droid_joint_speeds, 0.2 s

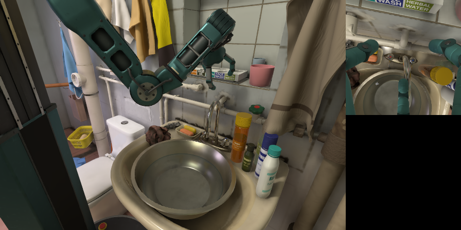R joints -10 27 108 63 -106 95, 520 228 419, 37 43 -83, 51 -83 -20, 83, tips 0 -50 153, 44 25 152, -43 25 153. Torso joints 781. Base. Camera 331 -455 577, 1 91 -42, 100 -2 -1

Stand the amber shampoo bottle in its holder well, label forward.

[0.51, -0.03, -0.27, 0.13, 0.07, 0.17, 0.44, 0.000, 0.000, 0.000, 0.000, 0.000, 0.000, 0.000, 0.000, 0.000, 0.000, 0.000, 0.000, 0.00]
